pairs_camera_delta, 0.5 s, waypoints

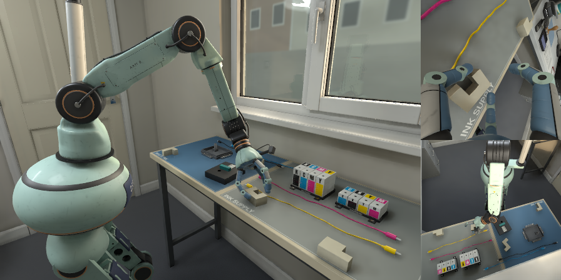R 166 165 780, 31 86 -40, -63 -12 -76, 73, tips 0 -45 146, 38 22 147, -38 22 146. Base. Camera 458, -3 -95 -31

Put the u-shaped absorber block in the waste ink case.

position x=+0 y=+11 z=+4 grip=-37 thumb thumb_x=+0 thumb_y=+14 thumb_z=+0 index index_x=-12 index_y=-7 index_z=+0 middle middle_x=+12 middle_y=-7 middle_z=+0 | base forward=+0 left=+0 turn_left=+0.0
